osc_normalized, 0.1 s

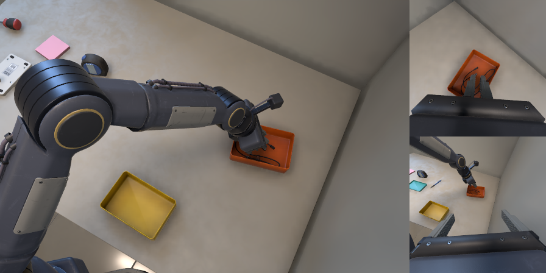R 466 73 351, 36 70 -62, 93 -32 17, 110. L 612 416 108, 53 0 -85, -1 -100 -1, 11. Camera 379 118 852, 11 40 -91, 98 -21 3

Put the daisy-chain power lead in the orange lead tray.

[0.000, 0.000, 0.000, 0.000, 0.000, 0.000, -1.00, -0.102, 0.002, 0.065, 0.000, 0.000, 0.000, 0.08]
